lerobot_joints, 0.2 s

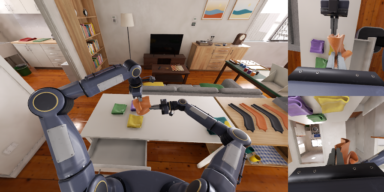R joints 44 78 74 85 -14 51 95, 539 -24 1056, -1 98 -18, -100 -1 -1, 2. L joints 9 39 61 80 -49 85 -38, 501 50 1181, 16 -14 -98, -99 -2 -16, 8. Torso joints 575. Base. Camera 58 4 1597, 75 4 -66, 5 -100 0
{"right_j1.pos": 44.1, "right_j2.pos": 78.5, "right_j3.pos": 73.6, "right_j4.pos": 84.7, "right_j5.pos": -13.7, "right_j6.pos": 51.0, "right_j7.pos": 94.8, "right_grip.pos": 2, "left_j1.pos": 9.4, "left_j2.pos": 38.7, "left_j3.pos": 61.4, "left_j4.pos": 79.5, "left_j5.pos": -48.8, "left_j6.pos": 84.8, "left_j7.pos": -37.7, "left_grip.pos": 7, "t1.pos": 575.1, "forward.pos": 0.0, "left.pos": 0.0, "turn_left.pos": 0.0}

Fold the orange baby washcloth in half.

{"right_j1.pos": 44.2, "right_j2.pos": 78.5, "right_j3.pos": 73.6, "right_j4.pos": 84.6, "right_j5.pos": -13.7, "right_j6.pos": 51.2, "right_j7.pos": 94.7, "right_grip.pos": 0, "left_j1.pos": 9.2, "left_j2.pos": 38.8, "left_j3.pos": 61.4, "left_j4.pos": 79.4, "left_j5.pos": -48.9, "left_j6.pos": 84.8, "left_j7.pos": -37.8, "left_grip.pos": 5, "t1.pos": 575.1, "forward.pos": -0.1, "left.pos": -0.1, "turn_left.pos": 0.0}
